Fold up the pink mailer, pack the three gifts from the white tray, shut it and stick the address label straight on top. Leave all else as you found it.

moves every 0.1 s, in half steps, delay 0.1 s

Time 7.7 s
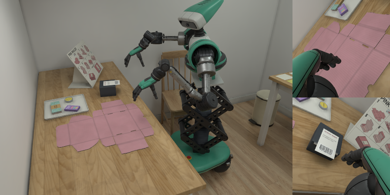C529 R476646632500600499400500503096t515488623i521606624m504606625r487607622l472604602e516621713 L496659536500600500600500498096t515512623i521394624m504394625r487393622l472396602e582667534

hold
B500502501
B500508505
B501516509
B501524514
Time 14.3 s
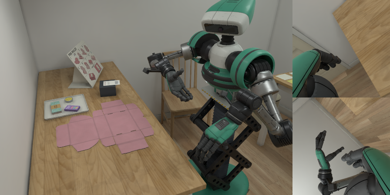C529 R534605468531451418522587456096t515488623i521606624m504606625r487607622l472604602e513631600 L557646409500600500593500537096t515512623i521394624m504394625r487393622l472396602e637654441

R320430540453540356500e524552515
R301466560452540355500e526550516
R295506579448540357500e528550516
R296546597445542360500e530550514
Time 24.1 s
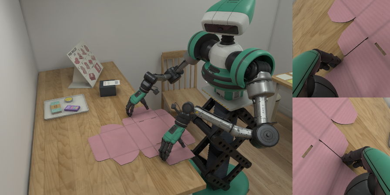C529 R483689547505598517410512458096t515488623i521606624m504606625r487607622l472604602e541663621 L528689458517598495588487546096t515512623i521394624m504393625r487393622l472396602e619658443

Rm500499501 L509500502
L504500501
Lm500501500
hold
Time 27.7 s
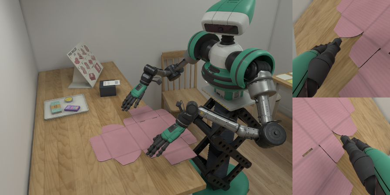C529 R486680548501600509422507437030t556604574i527645595m504653602r482645597l461620589e541661627 L523682451506600496596495527028t555396574i526359600m504347602r482355597l460379588e623654439

R521510510483462504500t499500500i500501499 L477524462506534521500
R521510510485464503500i500501498 L477524462506534521500l499500500
R521508510485464503500i500502498 L477524462506534521500l499497496
R521508510485464503500 L477522459505534522500
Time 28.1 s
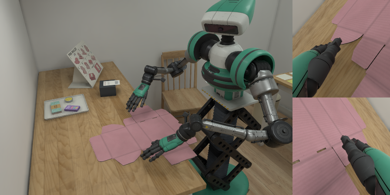C529 R489681549497600499441497419030t555604574i526644597m504653602r482645597l461620589e548658637 L518687444493600501600507503028t555396574i526359600m504347602r482355597l461380589e629652438

R521510510485464503500i500499500 L475524461505534519500
R521510510485464503500i500499500 L475524461505534519500
R524510509483462501500 L475524461506534521500
R526510509483462501500i500501500 L475524461506534521500
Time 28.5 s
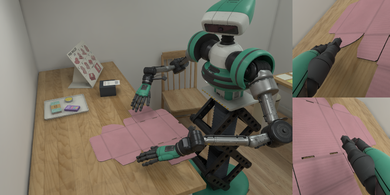C529 R494683551496599487464486408029t555604574i526643597m504653602r482645597l461620589e552655645 L513691436480598508596521480028t555396574i526359600m504347602r482355597l461380588e628651437

R531514510485464503500 L475524461505534519500
R536516510485464503500 L476524464505534519500
R550520508485464503500 L476526464505534519500
R570526507486466501500 L474526463505536519500
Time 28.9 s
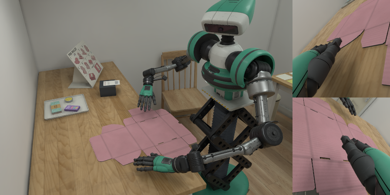C529 R500686552498597475489475404030t555604574i526644597m504653602r482645597l461620588e556653649 L508696428470594518585534459028t555396574i526359600m504347602r482355597l461380588e619655440

R590532505489472501500 L479518472504528517500
R602536502490478499500 L489508488
R607536501493482499500 L500502497499504502500
R608536502494484498500 L503500500
